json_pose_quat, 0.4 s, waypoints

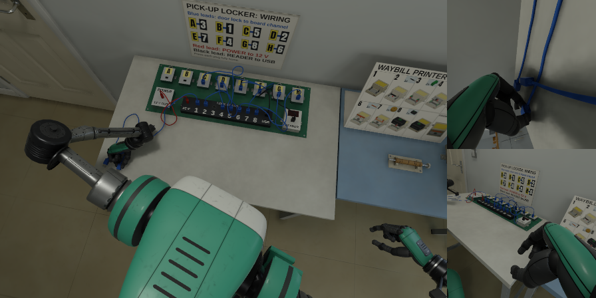R 329 -451 222, -11 55 -83, 75 59 29, 12, tips 15 28 124, 15 66 126, 6 44 74, -10 40 66, -21 39 60. L 146 487 13, -70 -13 -70, 18 -98 0, 2, tips 15 -34 124, 16 -59 126, 7 -44 66, -10 -41 58, -21 -40 53. Base. Camera 107 -33 1061, 28 15 -95, 48 -88 0
{"right": {"position": [0.329, -0.451, 0.222], "rotation": [0.170, -0.384, -0.876, -0.238], "gripper": 0.012, "thumb": [0.015, 0.028, 0.124], "index": [0.015, 0.066, 0.126], "middle": [0.006, 0.044, 0.074], "ring": [-0.010, 0.040, 0.066], "little": [-0.021, 0.039, 0.060]}, "left": {"position": [0.146, 0.487, 0.013], "rotation": [0.033, 0.919, 0.084, -0.383], "gripper": 0.002, "thumb": [0.015, -0.034, 0.124], "index": [0.016, -0.059, 0.126], "middle": [0.007, -0.044, 0.066], "ring": [-0.010, -0.041, 0.058], "little": [-0.021, -0.040, 0.053]}, "base": [0.000, 0.000, 0.000]}

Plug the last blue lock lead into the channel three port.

{"right": {"index": [0.015, 0.066, 0.125], "ring": [-0.010, 0.040, 0.065]}, "left": {"position": [0.147, 0.487, 0.029], "rotation": [0.035, 0.919, 0.084, -0.383], "gripper": 0.000, "thumb": [0.018, -0.058, 0.114], "index": [0.021, -0.034, 0.115], "middle": [0.007, -0.045, 0.063], "ring": [-0.011, -0.042, 0.056], "little": [-0.021, -0.041, 0.052]}}
